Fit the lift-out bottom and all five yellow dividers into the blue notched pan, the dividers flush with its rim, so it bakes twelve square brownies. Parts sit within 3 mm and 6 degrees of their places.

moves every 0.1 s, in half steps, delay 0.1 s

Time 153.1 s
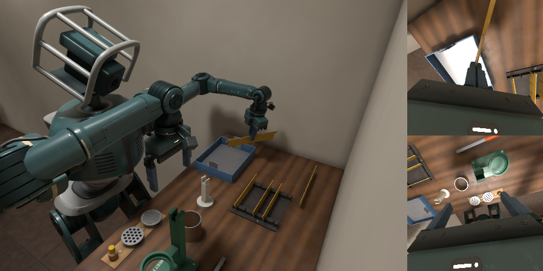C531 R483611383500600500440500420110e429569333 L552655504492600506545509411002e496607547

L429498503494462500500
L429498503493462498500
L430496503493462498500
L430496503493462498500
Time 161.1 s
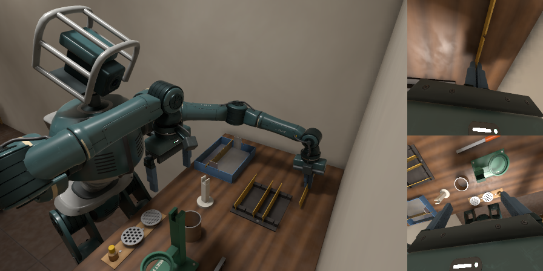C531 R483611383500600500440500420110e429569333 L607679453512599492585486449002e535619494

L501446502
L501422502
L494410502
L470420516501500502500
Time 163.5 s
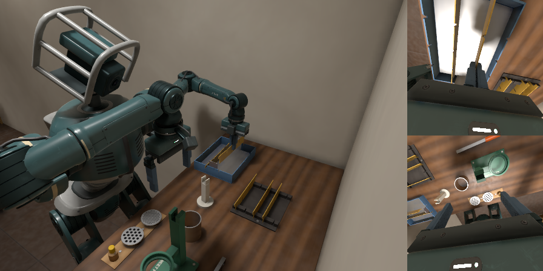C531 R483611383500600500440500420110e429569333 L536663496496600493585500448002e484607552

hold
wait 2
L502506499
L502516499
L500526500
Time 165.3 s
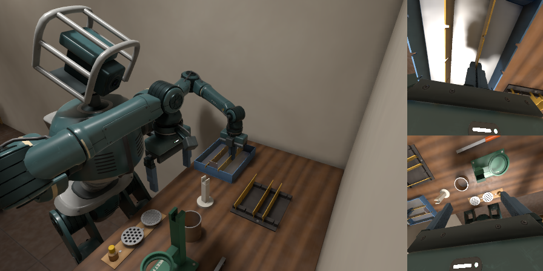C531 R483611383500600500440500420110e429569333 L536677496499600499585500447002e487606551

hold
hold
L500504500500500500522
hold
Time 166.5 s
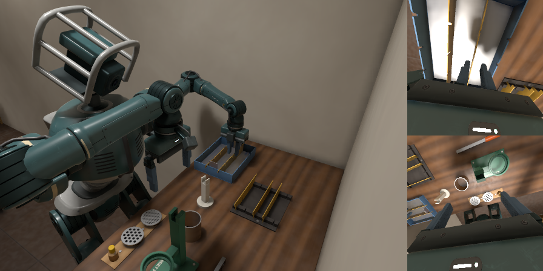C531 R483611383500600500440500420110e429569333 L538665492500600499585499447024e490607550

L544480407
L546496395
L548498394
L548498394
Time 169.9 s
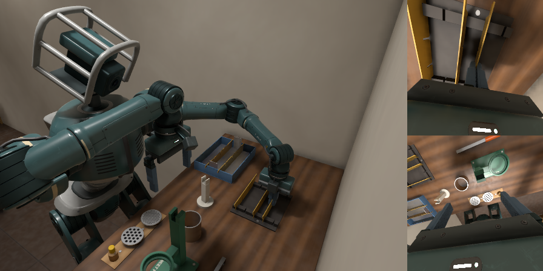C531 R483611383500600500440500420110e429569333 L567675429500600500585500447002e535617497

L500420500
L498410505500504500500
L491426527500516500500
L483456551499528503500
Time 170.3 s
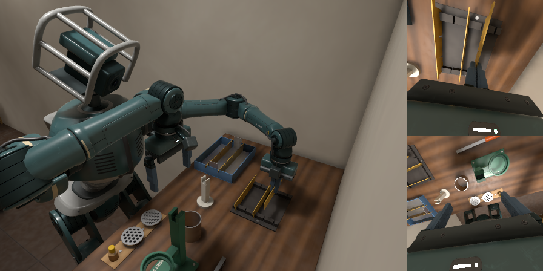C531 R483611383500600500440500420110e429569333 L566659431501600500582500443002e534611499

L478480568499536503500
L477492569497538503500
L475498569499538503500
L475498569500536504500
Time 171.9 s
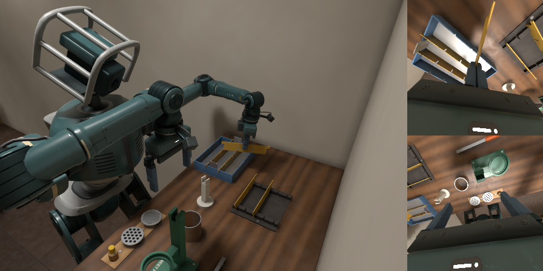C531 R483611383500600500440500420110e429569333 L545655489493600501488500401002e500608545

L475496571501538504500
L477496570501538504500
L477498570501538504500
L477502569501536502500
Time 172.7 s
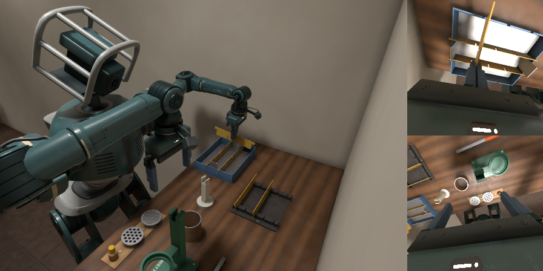C531 R483611383500600500440500420110e429569333 L537661513491599506447500415002e481607553

L500514500
L500508500
hold
hold
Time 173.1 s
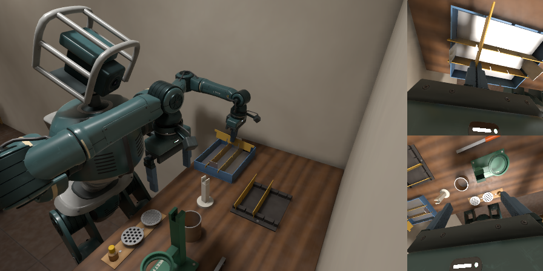C531 R483611383500600500440500420110e429569333 L537663513491599506447500415002e481607553

hold
L500508504
L498516507e494504502
L498528507e494506502
L501532502499500498500e498502501
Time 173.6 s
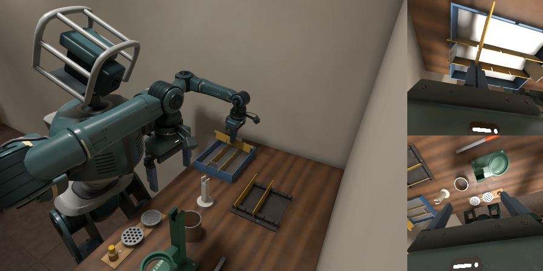C531 R483611383500600500440500420110e429569333 L537666514491599506447500415002e480608554

L500528500e502504499
L502516499e504502499
L504506499
L504504499497500499500
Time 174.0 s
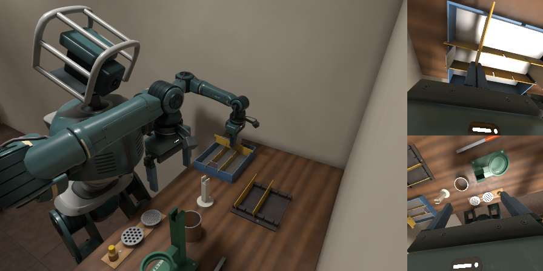C531 R483611383500600500440500420110e429569333 L537670514492600506447500415002e480608553

L501508497495500493500
L498514501491500486500
L496522501491500486500
L496528501495500491500
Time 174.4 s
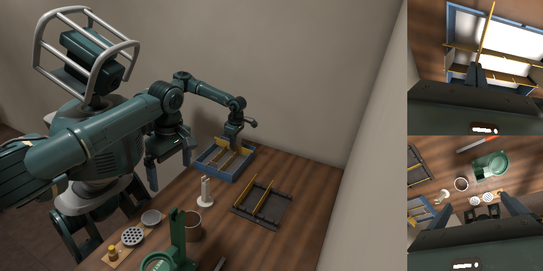C531 R483611383500600500440500420110e429569333 L537673514499600500447500415002e476608555

L498530501
L498526501
hold
L500504500
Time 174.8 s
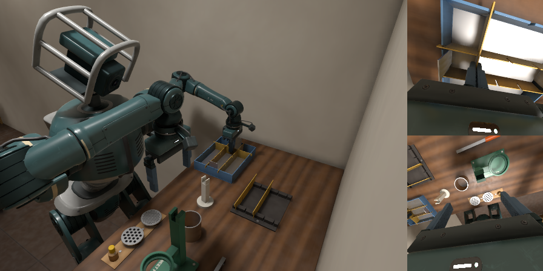C531 R483611383500600500440500420110e429569333 L537678514501600500447500415002e475608555

hold
hold
L500504500500500500523
hold
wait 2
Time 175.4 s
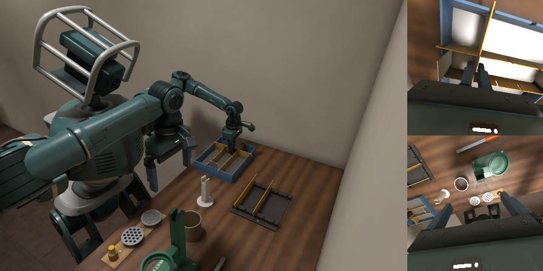C531 R483611383500600500440500420110e429569333 L537678514501600500447500415022e475608555

hold
hold
L500486500
L500458500
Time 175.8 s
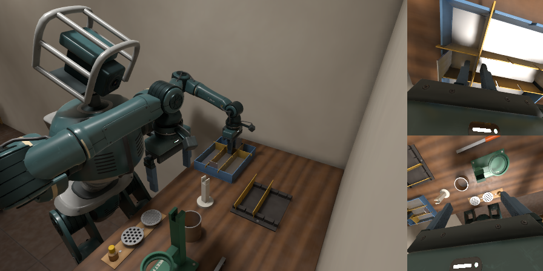C531 R483611383500600500440500420110e429569333 L537677514501600500447500415025e475608555

L502434493500496500500e497504499
L506424481500488500500e506510500
L510438464500480500500
L516466447501470502500
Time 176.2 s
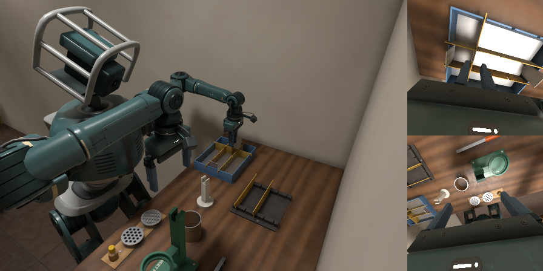C531 R483610383500600500440500420110e429569333 L538663510501600500454500411025e476609554

L518492434501464502500
L519500431500460500500
L517498432500460500500
L517498432500460500500
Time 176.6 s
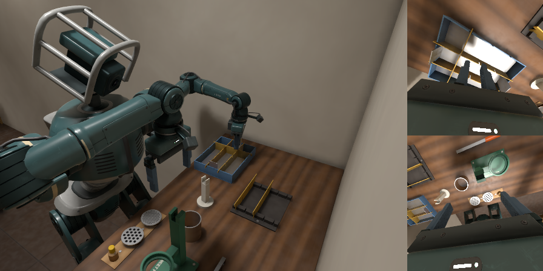C531 R483611383500600500440500420110e429569333 L542662496500600500480500402025e489608550

L517498432500462500500
L517500432500462500500
L519498431500460500500
L520498433500460500500
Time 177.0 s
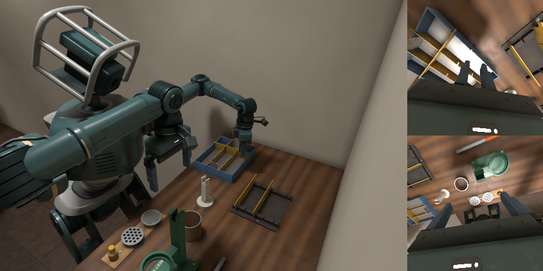C531 R483611383500600500440500420110e429569333 L546662482500600500508500400025e503609543

L518498434500460500500
L518500434500460500500
L517498432499462498500
L519498431499462498500
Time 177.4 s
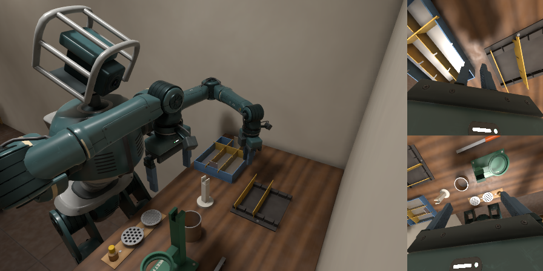C531 R483611383500600500440500420110e429569333 L549661468500600500536500407025e514610534

L519498431500460500500
L517498432500460500500
L517498432500462500500
L518498434500462500500e540496442
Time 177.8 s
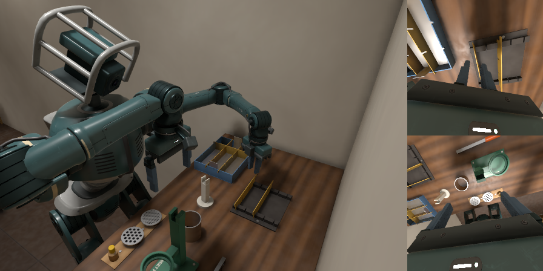C531 R483611383500600500440500420110e429569333 L553661453500600500561500420025e524611522

L520500433500460500500
L519498431499460498500
L515510439499464498500
L511530451500472500500
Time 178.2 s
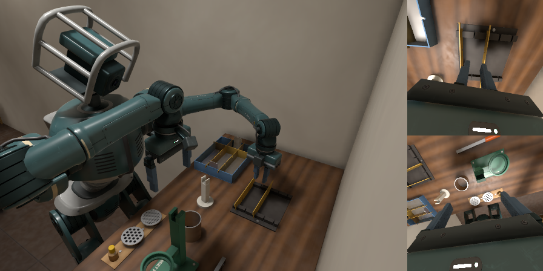C531 R483611383500600500440500420110e429569333 L557661439500600500580500440025e531611510

L507540467500482500500
L505534485
L501522497
L501512502
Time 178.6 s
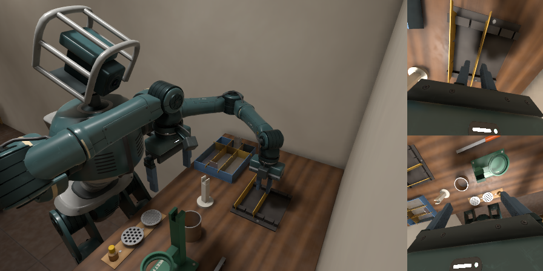C531 R483611383500600500440500420110e429569333 L558668435500600500585500447025e532613506

hold
hold
hold
L502524495500498500500
L505546492
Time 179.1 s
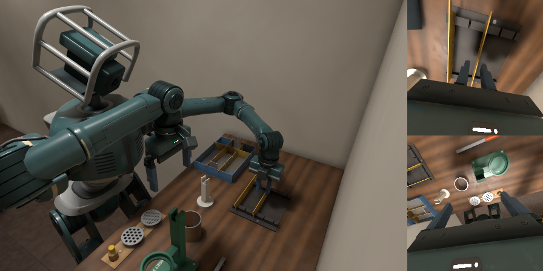C531 R483611383500600500440500420110e429569333 L558669435500600500585500447025e532614505

L504546494
L501530497
L500514500
hold
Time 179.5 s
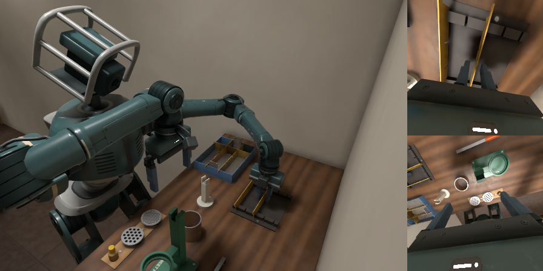C531 R483611383500600500440500420110e429569333 L559677434500600500585500448025e533616504

hold
L500500500500500500475
hold
hold
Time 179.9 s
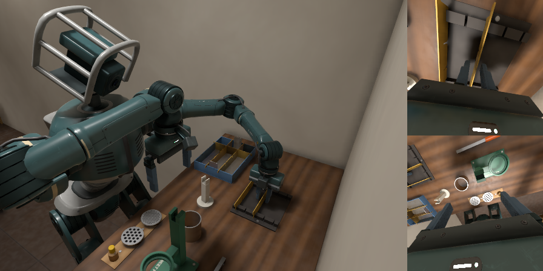C531 R483611383500600500440500420110e429569333 L559677434500600500585500448016e533616504

hold
hold
hold
L499494498
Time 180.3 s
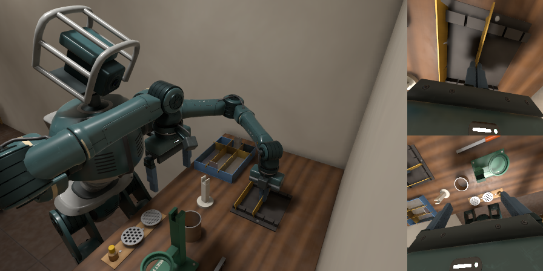C531 R483611383500600500440500420110e429569333 L559677434500600500585500448002e533616504

L499472498
L500446500
L501420502
L498410505500504500500e501464504
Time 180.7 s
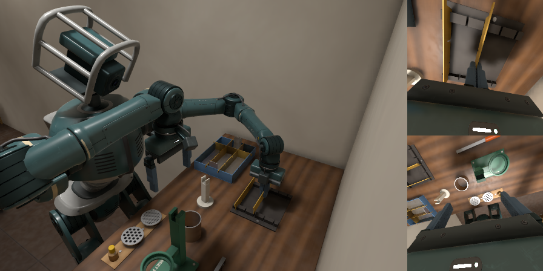C531 R483611383500600500440500420110e429569333 L559667434500600500585500448002e533613504

L491426522500516500500
L481454541500528500500
L477480553499534503500
L475492554499536503500
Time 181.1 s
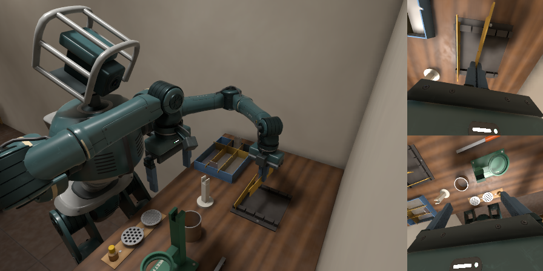C531 R483611383500600500440500420110e429569333 L556656441500600499575500434002e530609512

L474498555499538503500
L474498557499538503500
L474498557500538504500
L476498556500538504500
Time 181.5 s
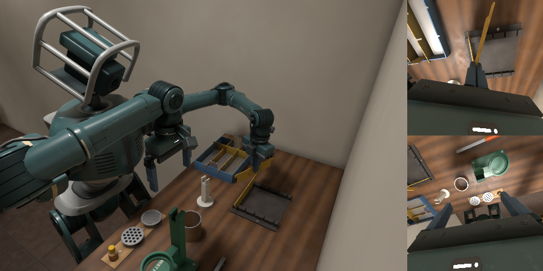C531 R483611383500600500440500420110e429569333 L550656453498600499554500416002e524609523

L475496554499538503500
L474496557499536503500
L474498557499536503500
L476498556499538503500
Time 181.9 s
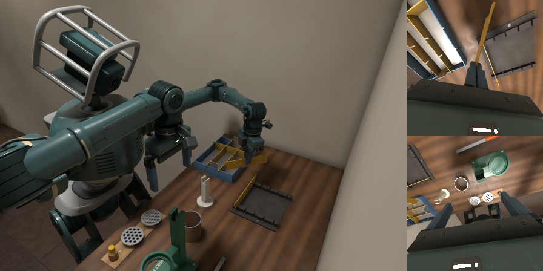C531 R483611383500600500440500420110e429569333 L545655465496600499530500404002e515609533

L475498554500538504500
L474496555500538504500
L474496557500538504500
L474498557501538502500
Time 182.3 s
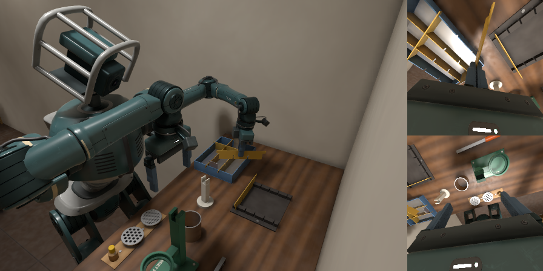C531 R483611383500600500440500420110e429569333 L540655476493600500502500400002e506609541

L476498556501536502500
L476498556501536502500
L474496557500538504500e451504529
L474496557501538504500e450508527
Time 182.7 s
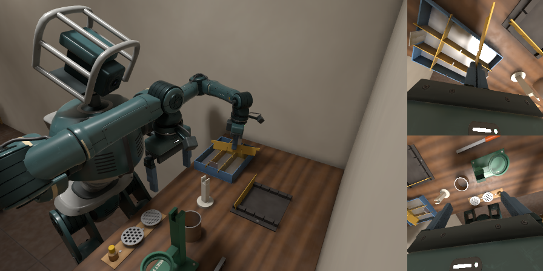C531 R483611383500600500440500420110e429569333 L534654488492600502475500403002e495609548

L476498556501538504500e450506525
L478504555501536502500e449502523
L481524546501530502500e454500519
L486542531501520502500e466500513
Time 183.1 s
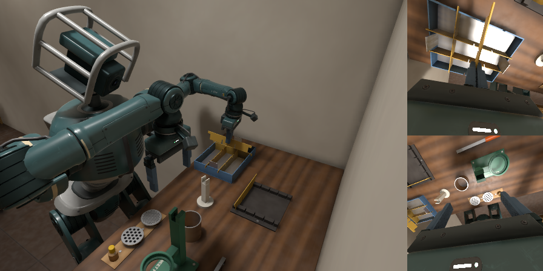C531 R483610383500600500440500420110e429569333 L529656499491600505452500412002e484609552

L493540515501510502500
L498528505
L500516500
hold
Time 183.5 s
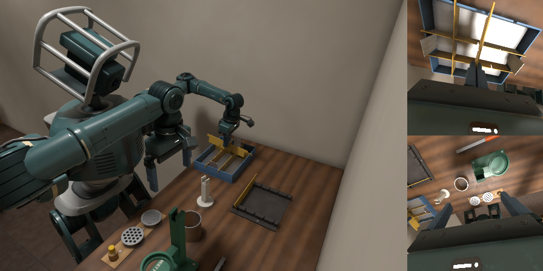C531 R483611383500600500440500420110e429569333 L529663501491599506448500415002e482609553

L502502499
hold
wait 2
L503508501499502498500
L504518500
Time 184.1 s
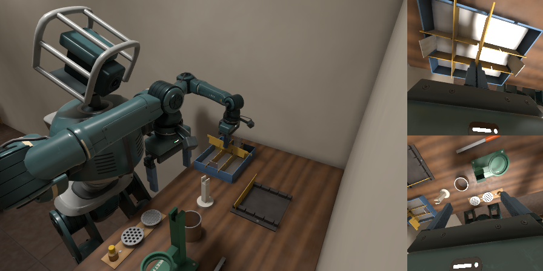C531 R483611383500600500440500420110e429569333 L529663501491599506448500415002e482609553

L503530501
L500534500
L500526500
L502514499
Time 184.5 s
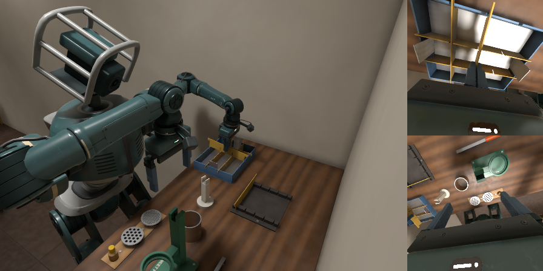C531 R483611383500600500440500420110e429569333 L529669501492599505447500415002e483608553

L504506499
L503504497499500498500
L501508497495500491500
L498514501493500486500
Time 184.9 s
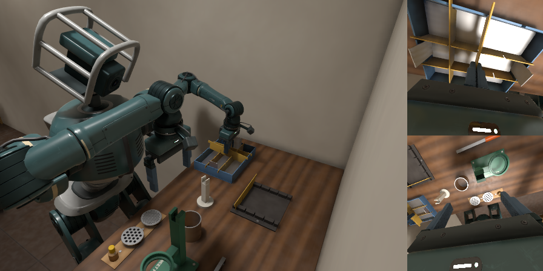C531 R483611383500600500440500420110e429569333 L530671501493600505447500415002e482608553

L498522501491500486500e467508510
L498528501495500491500
L498530501
L498526501
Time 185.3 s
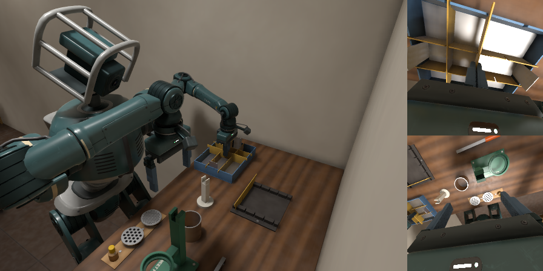C531 R483611383500600500440500420110e429569333 L530676501501600500447501415002e477609554

L498514501
hold
hold
L499506503500500500523
hold
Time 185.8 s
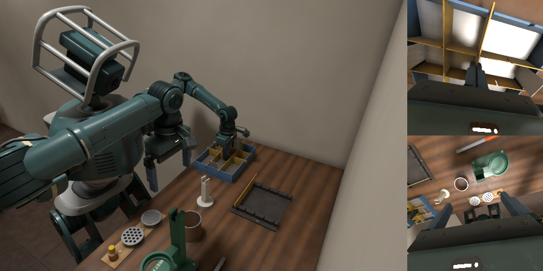C531 R483611383500600500440500420110e429569333 L529678501501600500447501415002e478609554

hold
L500500500
hold
hold
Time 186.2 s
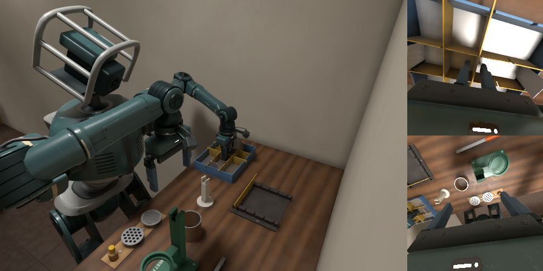C531 R483611383500600500440500420110e429569333 L529679502501600500447501415025e477609554

L500496500
L500472500
L501446497500498500500
L503426490500492500500
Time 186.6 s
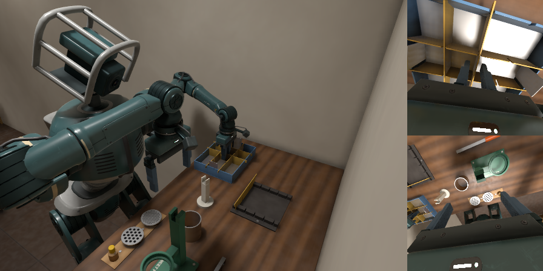C531 R483611383500600500440500420110e429569333 L529675501501600500447501415025e476609554

L506426481500484500500e516510496
L509450467500474500500
L511480455500466500500
L511496451501462502500
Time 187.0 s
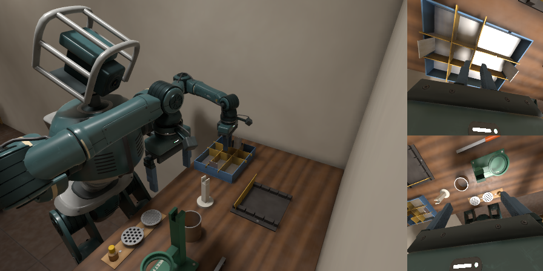C531 R483611383500600500440500420110e429569333 L531662496502600500460501408025e482610553

L511500451501462502500
L511500451500462500500
L512500453499460498500
L514498452500460500500
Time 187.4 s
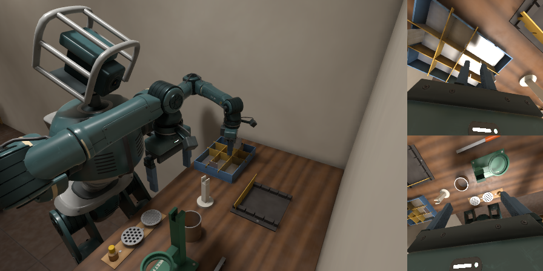C531 R483611383500600500440500420110e429569333 L533662486501600501487501401025e494609549

L513498450500460500500
L511498451500462500500
L511498451500462500500
L511498451500460500500
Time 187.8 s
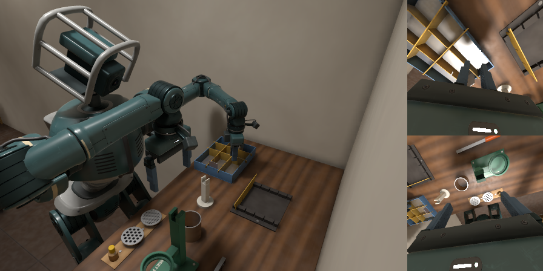C531 R483611383500600500440500420110e429569333 L536662476501600501515501401025e504609542

L512500453500460500500
L512500453499462498500
L511498451499462498500
L511498451500460500500
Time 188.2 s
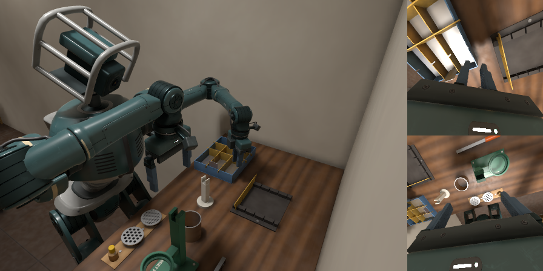C531 R483611383500600500440500420110e429569333 L538661465501600501542500409025e513610535

L511498451500460500500
L511498451500462500500
Re500500500 L511498451500462500500e534494459
L514500452500460500500
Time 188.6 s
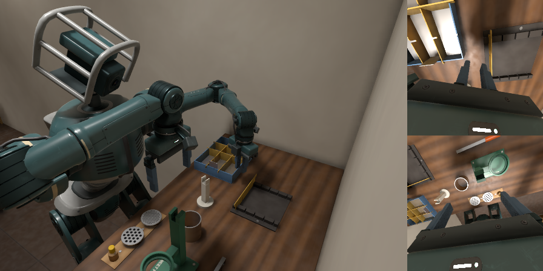C531 R483611383500600500440500420110e429569333 L541661455500600501566500425025e521610526

L514502452499462498500
L509520460499468498500
L506538470499476498500
L503538486500486500500
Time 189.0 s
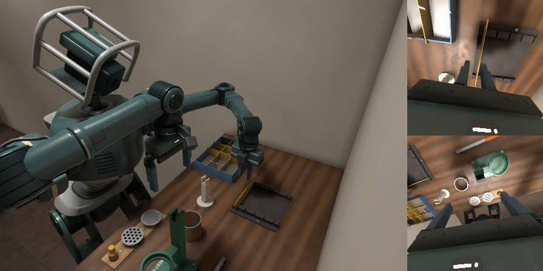C531 R483611383500600500440500420110e429569333 L543663446501600501583500444025e526610518

L502526495
L500514500
L500508500
L500504500
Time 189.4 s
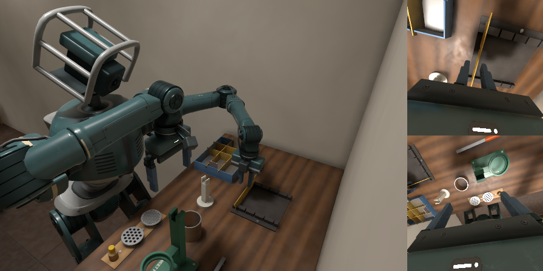C531 R483611383500600500440500420110e429569333 L543668445500600500585500447025e527611518

hold
hold
L502522495498500501500
L504542488
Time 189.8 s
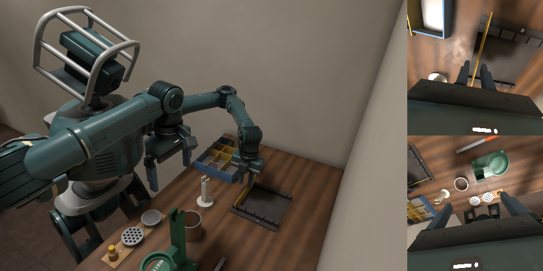C531 R483611383500600500440500420110e429569333 L544669444501600500585500447025e527612517

L505544490
L502530495
L500514500
hold
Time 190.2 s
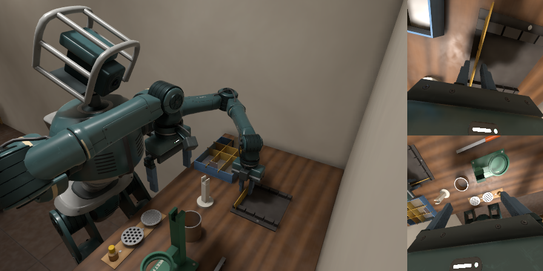C531 R483611383500600500440500420110e429569333 L544677443500600500585500447025e528614516

hold
L500500500500500500475
hold
hold
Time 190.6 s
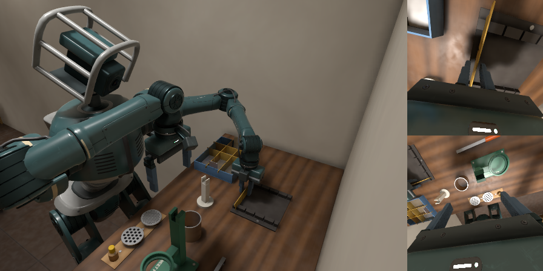C531 R483611383500600500440500420110e429569333 L544677443500600500585500447013e528614516

hold
hold
hold
L500496500
L500474500
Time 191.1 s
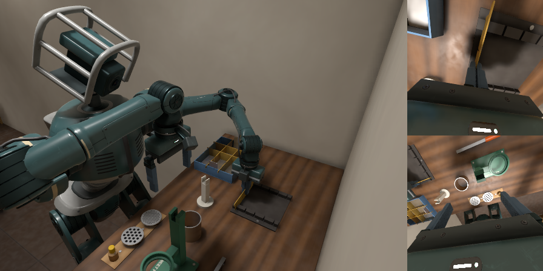C531 R483611383500600500440500420110e429569333 L544677443500600500585500447002e528614516

L500446500
L501418502
L500408504500504500500
L493428515499516503500
